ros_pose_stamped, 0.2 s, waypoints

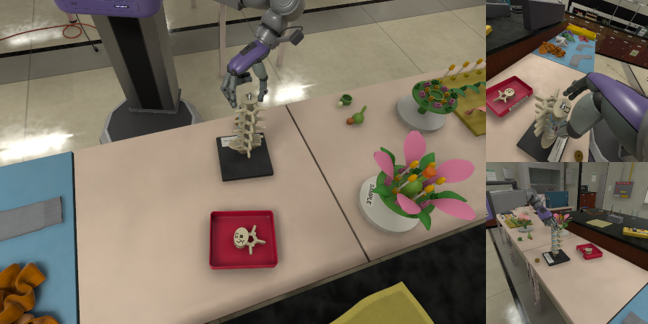R 531 513 1038, 37 12 -92, 29 -96 -1, 56, tips 15 11 122, 24 82 123, 7 82 123, -8 30 76, -18 31 67. Base. Camera 1023 482 1551, -51 4 -86, -1 100 6
pose: {position: {x: 0.5313, y: 0.5131, z: 1.0383}, orientation: {x: -0.969, y: -0.145, z: -0.195, w: 0.033}}
gripper: {position: 0.0558}
thumb: {thumb_x: 0.0151, thumb_y: 0.0112, thumb_z: 0.1221}
index: {index_x: 0.0239, index_y: 0.0817, index_z: 0.1229}
middle: {middle_x: 0.0066, middle_y: 0.0821, middle_z: 0.1228}
ring: {ring_x: -0.0084, ring_y: 0.0303, ring_z: 0.0759}
little: {little_x: -0.0178, little_y: 0.0308, little_z: 0.0669}
base: {forward: 0.0000, left: 0.0000, turn_left: 0.000}

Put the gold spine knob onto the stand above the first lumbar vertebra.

pose: {position: {x: 0.5189, y: 0.5100, z: 1.0449}, orientation: {x: -0.969, y: -0.154, z: -0.193, w: 0.032}}
gripper: {position: 0.0551}
thumb: {thumb_x: 0.0154, thumb_y: 0.0124, thumb_z: 0.1221}
index: {index_x: 0.0239, index_y: 0.0817, index_z: 0.1228}
middle: {middle_x: 0.0066, middle_y: 0.0821, middle_z: 0.1227}
ring: {ring_x: -0.0083, ring_y: 0.0311, ring_z: 0.0780}
little: {little_x: -0.0178, little_y: 0.0319, little_z: 0.0696}
base: {forward: 0.0001, left: 0.0000, turn_left: 0.000}
